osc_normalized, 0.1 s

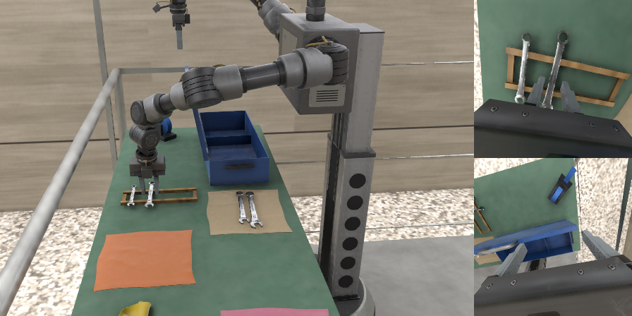R 498 -353 418, 0 0 -100, 0 -100 0, 110. L 619 160 35, 0 -14 -99, -100 3 0, 32. Base. Camera 497 1579 786, -11 -90 -41, -99 12 0

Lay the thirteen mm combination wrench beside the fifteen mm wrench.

[0.000, 0.000, 0.000, 0.000, 0.000, 0.000, -1.00, 0.002, -0.003, -0.021, 0.000, 0.000, 0.000, 0.41, 0.000, 0.000, 0.000]
